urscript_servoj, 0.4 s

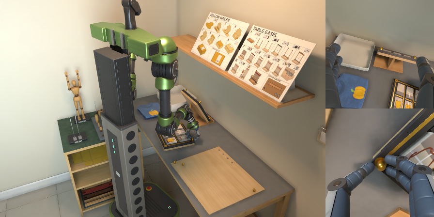R joints -28 -8 92 -40 -87 -85, 397 -133 57, 0 -1 -100, -44 90 0, 18, tips 0 -18 146, 12 17 147, -12 17 147. L joints 44 8 140 86 -112 83, 475 324 516, 81 -18 -55, -14 -98 11, 126, tips 0 75 145, 12 -74 147, -12 -74 147. Torso joints 746. Base. Camera -790 -1274 1268, 54 67 -50, 77 -64 -3
servoj([-0.4879, -0.1373, 1.6103, -0.7020, -1.5182, -1.4890]) # right
rq_move(219) # right
set_thumb([0.000, -0.018, 0.146]) # right
set_index([0.012, 0.017, 0.147]) # right
set_middle([-0.012, 0.017, 0.147]) # right
servoj([0.7652, 0.1452, 2.4349, 1.5064, -1.9571, 1.4526]) # left
rq_move(0) # left
set_thumb([0.000, 0.075, 0.145]) # left
set_index([0.012, -0.074, 0.147]) # left
set_middle([-0.012, -0.074, 0.147]) # left
set_torso([0.746])
set_base([0.000, 0.000, 0.0000])

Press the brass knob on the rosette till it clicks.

servoj([-0.4684, -0.1470, 1.6717, -0.7016, -1.5452, -1.5372]) # right
rq_move(218) # right
set_middle([-0.012, 0.017, 0.146]) # right
set_base([0.000, 0.000, 0.0001])
